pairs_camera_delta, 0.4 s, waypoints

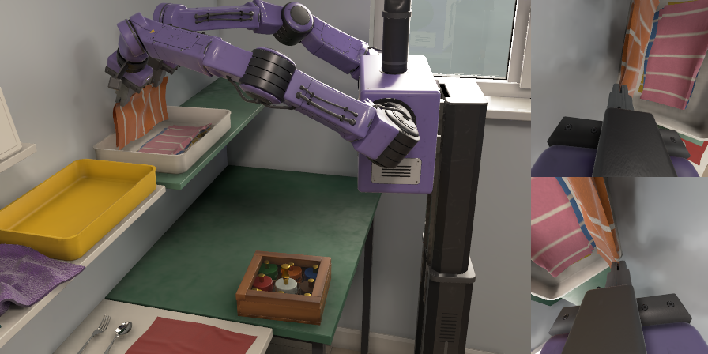R -289 -256 1632, -32 56 77, -84 -54 5, 2. L -342 -188 1482, -32 56 76, 84 54 -4, 2. Base. Camera 1709, -3 -91 -41

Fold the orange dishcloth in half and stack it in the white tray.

R: position x=+0 y=+0 z=+0 grip=-2 | L: position x=+0 y=+0 z=+0 rotation rx=+0.0 ry=+0.0 rz=+0.0 grip=-2 | base forward=+0 left=+0 turn_left=+0.0
